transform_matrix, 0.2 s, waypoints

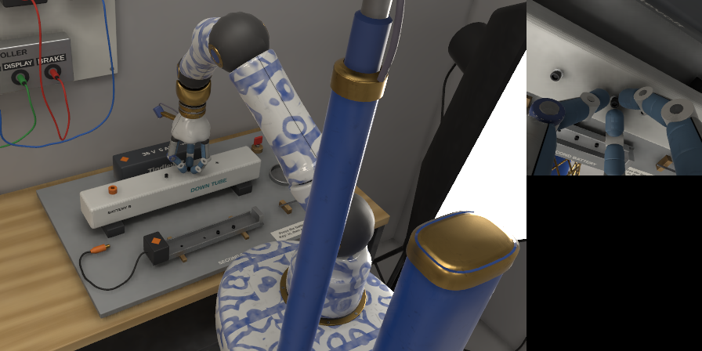R 536 49 938, 0 1 -100, 2 -100 -1, 11, tips 0 -14 147, 12 7 147, -12 7 147. Base. Camera -475 548 1797, 65 -46 -61, -50 -86 11
matrix: 1.000 0.017 0.002 0.536 0.017 -1.000 0.006 0.049 0.002 -0.006 -1.000 0.938; gripper: 0.011; thumb: 0.000 -0.014 0.147; index: 0.012 0.007 0.147; middle: -0.012 0.007 0.147
base: 0.000 0.000 0.000

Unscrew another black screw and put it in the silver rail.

matrix: 0.883 -0.469 0.005 0.536 -0.469 -0.883 0.005 0.050 0.002 -0.007 -1.000 0.938; gripper: 0.008; thumb: 0.000 -0.011 0.147; index: 0.009 0.005 0.147; middle: -0.010 0.006 0.147
